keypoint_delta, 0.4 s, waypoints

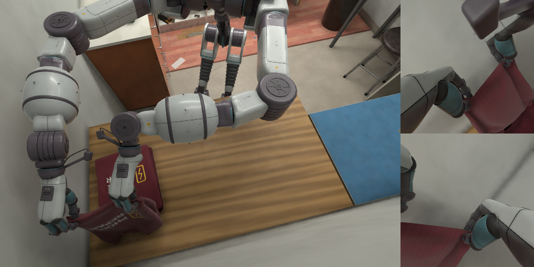R -435 686 11, -1 93 -36, -4 -36 -93, 0, tips 21 51 152, 28 72 154, 6 70 153. L -259 688 72, 0 93 -36, 4 36 93, 1, tips 19 -49 152, 32 -70 154, 6 -71 155. Base. Camera 1801, -4 92 40, 100 5 0

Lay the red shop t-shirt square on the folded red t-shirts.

R459605611502497491503495492t505531485i501476489m500491495 L460603611502497488504499497t507468485i496522490m501514494 B500500500
